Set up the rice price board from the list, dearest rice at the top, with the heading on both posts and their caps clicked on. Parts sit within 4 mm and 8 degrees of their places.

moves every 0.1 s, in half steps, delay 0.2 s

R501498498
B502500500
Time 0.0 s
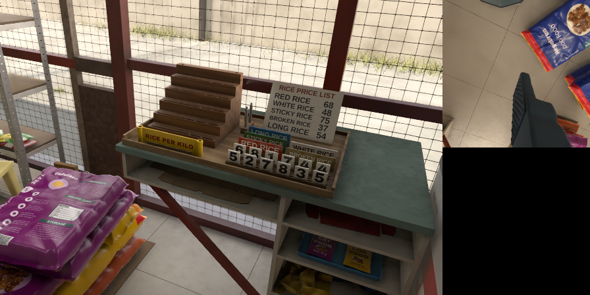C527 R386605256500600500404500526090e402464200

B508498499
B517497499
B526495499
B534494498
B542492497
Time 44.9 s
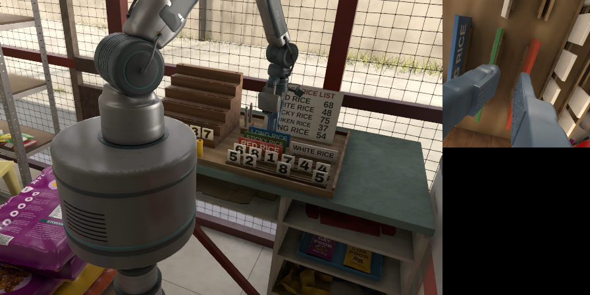C527 R552624526499600500460499408020e508483492

R596500480
R588508481
R570520485
R547528488
R524528494
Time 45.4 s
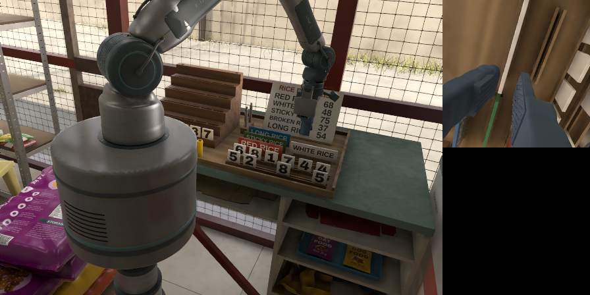C527 R577626521499600500460499408020e520494488

R505520498
R497510499
hold
hold
hold
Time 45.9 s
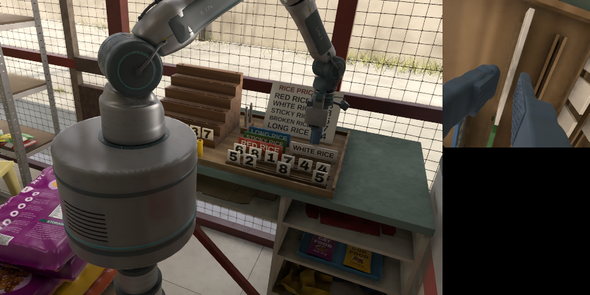C527 R582632520500600500460500408020e523498489

hold
hold
hold
R496496500
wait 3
R497508499
R497522499
R500536500
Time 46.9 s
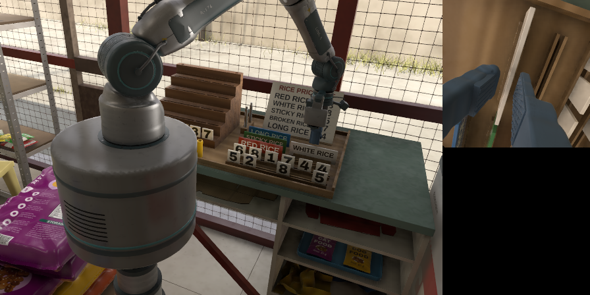C527 R582632520500600500460500408020e523498489

R501542502
R499536503
R499522503502500499500
R498508501
hold
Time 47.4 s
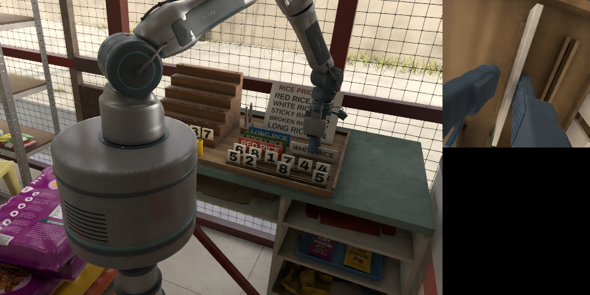C527 R582641520500600500460500408020e527505491

hold
R497498499500500500480
hold
hold
hold
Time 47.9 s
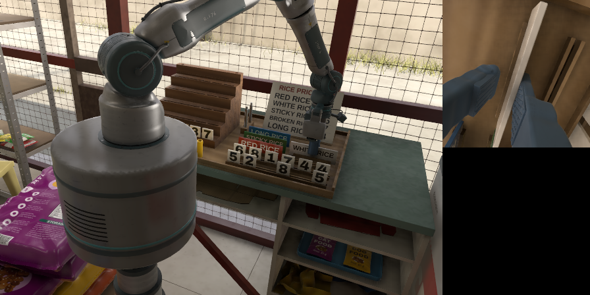C527 R582642521500600500460500408014e527505491

R497494499
R497482499
R497468499
R492444501
R482426504
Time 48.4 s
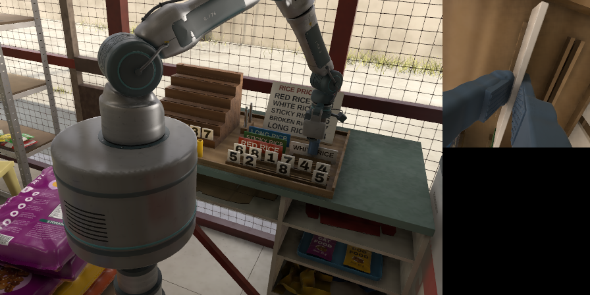C527 R582641521500600500460500408005e526503490

R458418514
R434424523
R411444531
R399464534
R393482536
